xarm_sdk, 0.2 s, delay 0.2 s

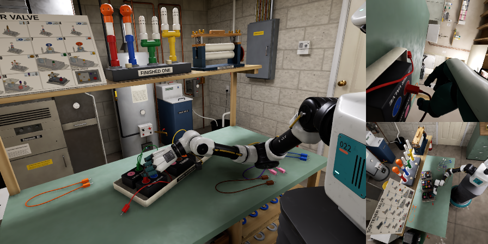R 570 -366 99, 79 -31 -53, 42 90 9, 16, tips 15 25 124, 15 68 125, 7 44 74, -10 41 66, -21 39 59. Base. Camera 427 356 547, -2 -95 -32, -100 4 -6
arm.set_servo_cartesian([569.7, -366.3, 98.7, 170.5, 57.4, 147.1])
arm.set_gripper_position(140)
arm.move_thumb(14.9, 25.3, 124.1)
arm.move_index(15.3, 68.2, 125.1)
arm.move_middle(6.6, 44.1, 73.7)
arm.move_ring(-10.1, 40.5, 65.7)
arm.move_little(-21.2, 39.5, 59.5)
base.move(0.0, 0.0, 0.0)

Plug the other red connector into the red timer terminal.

arm.set_servo_cartesian([534.3, -349.3, 148.0, 169.0, 54.6, 143.8])
arm.set_gripper_position(136)
arm.move_thumb(14.9, 25.6, 124.2)
arm.move_index(15.2, 67.9, 125.1)
arm.move_middle(6.6, 44.3, 73.9)
arm.move_ring(-10.2, 40.5, 65.6)
arm.move_little(-20.8, 39.5, 59.5)
base.move(-0.1, -0.1, 0.0)
